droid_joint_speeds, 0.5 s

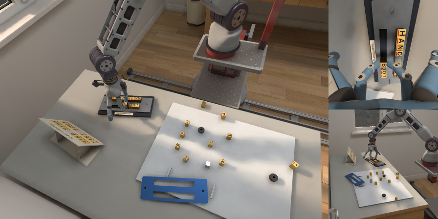R joints 35 42 95 0 43 129, 784 -344 57, 0 0 -100, -96 -28 0, 126, tips 18 -98 131, 18 104 128, -18 15 149, -18 -14 149. Torso joints 386. Camera 1184 109 758, -50 -29 -82, -39 92 -8

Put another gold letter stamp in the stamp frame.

[0.00, 0.03, 0.00, 0.01, -0.02, -0.01, 0.00, 0.000, 0.000, 0.000, 0.000, 0.000, 0.000, 0.000, 0.000, 0.000, 0.000, 0.000, 0.000, 0.000]
